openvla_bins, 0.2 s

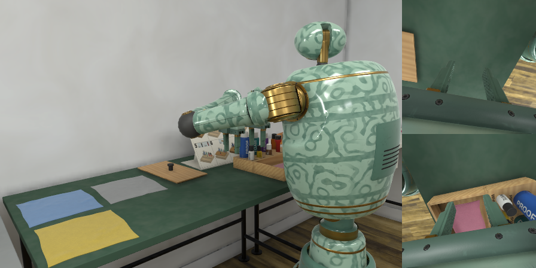R 254 42 1455, 3 98 18, -65 -12 75, 51. L 130 66 1362, 3 98 18, 64 12 -75, 51. Base. Camera 466, -3 -98 -18

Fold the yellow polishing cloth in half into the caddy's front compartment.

128 128 128 128 128 128 118 128 128 128 128 128 128 118 128 172 128
